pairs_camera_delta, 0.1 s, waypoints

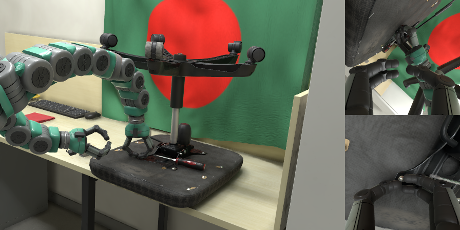R -128 164 1437, 4 94 33, 99 0 -11, 1, tips 0 -10 129, 12 10 131, -12 5 129. L -223 96 1325, 88 7 47, -23 -80 55, 12, tips 0 15 129, 12 -14 130, -12 -14 130. Camera 591, 7 -97 -25

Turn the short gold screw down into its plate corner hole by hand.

R: position x=-4 y=-1 z=+5 rotation rx=+2.2 ry=+51.8 rz=+17.5 grip=-1 thumb thumb_x=+0 thumb_y=+1 thumb_z=+0 index index_x=+0 index_y=-2 index_z=-2 middle middle_x=+0 middle_y=+1 middle_z=+1 | L: position x=+0 y=+0 z=+0 rotation rx=-0.1 ry=+0.0 rz=+0.4 grip=-1 thumb thumb_x=+0 thumb_y=+0 thumb_z=+0 index index_x=+0 index_y=+1 index_z=+0 middle middle_x=+0 middle_y=+0 middle_z=+0
